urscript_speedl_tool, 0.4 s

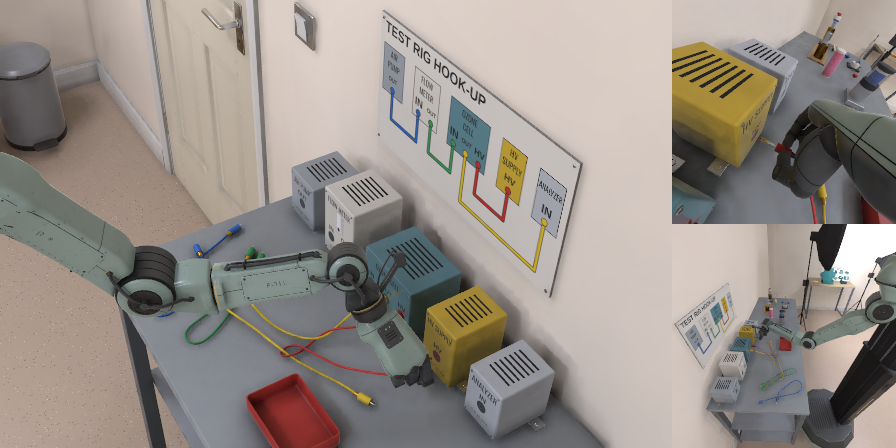R 145 1325 1073, 16 96 23, 54 11 -83, 0, tips 23 44 127, 24 71 130, 8 54 76, -13 52 68. Base. Camera 1366, 0 67 74, 100 -1 0

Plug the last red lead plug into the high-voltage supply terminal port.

speedl(in_tool([0.015, 0.001, 0.004, 0.00, 0.00, 0.00]), a=5)
rq_move(255)
set_thumb([0.000, 0.000, 0.000])
set_index([0.000, -0.003, -0.003])
set_middle([0.000, 0.000, 0.000])
set_ring([0.000, 0.000, 0.000])
set_base([0.000, 0.000, 0.000])
